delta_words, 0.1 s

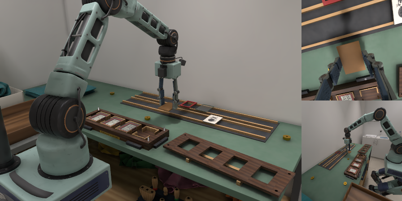R 64 426 1112, 1 100 1, 79 0 -62, 55. Base. Camera 512, -1 35 94, 100 3 0

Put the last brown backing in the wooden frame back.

R left 28 up 1 near 46 tipnear 1 close 8
